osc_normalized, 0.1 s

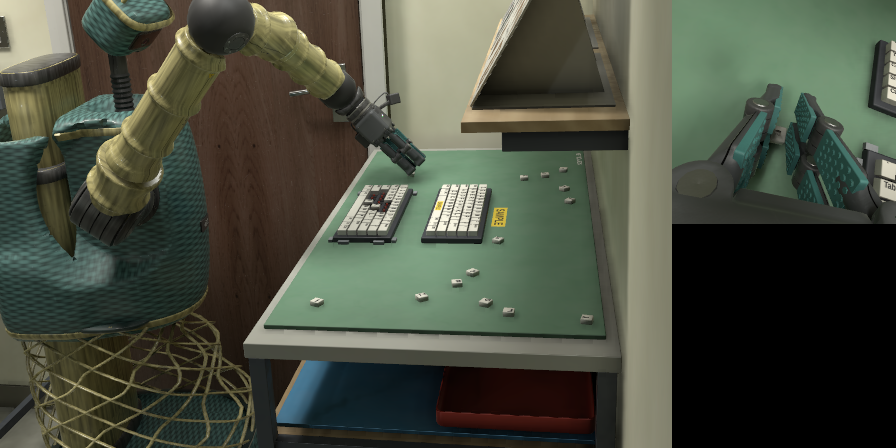R 680 37 52, 69 -1 -73, 0 -100 1, 15. Base. Camera 804 -1936 600, -14 93 -33, 99 13 -7

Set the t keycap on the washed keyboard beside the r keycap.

[0.019, 0.000, -0.007, -0.001, 0.207, -0.002, 0.83, 0.000, 0.000, 0.000]
